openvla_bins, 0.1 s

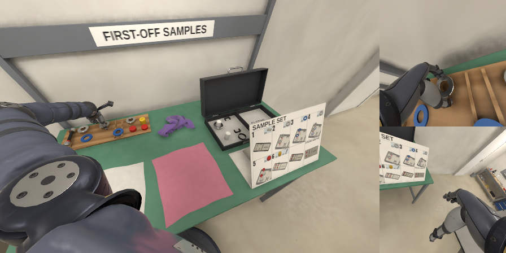R 578 194 141, 0 70 72, 52 -61 59, 96, tips 15 -12 123, 21 106 124, 4 106 125, -13 107 122, -28 104 102. L -549 -13 827, 0 70 72, 65 55 -53, 60, tips 15 -8 125, 24 -82 125, 7 -83 126, -10 -40 66, -21 -39 59. Base. Head 32 46. Camera 1461, 0 -70 -72

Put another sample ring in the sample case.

128 128 128 128 128 128 255 128 128 128 128 128 128 128 128 128 128 128 128 128 128 128 128 128 128 128 128 128 141 128 127 128 128 125 128 128 130 128 128 128 128 128 128 128 128 128 128 128 128
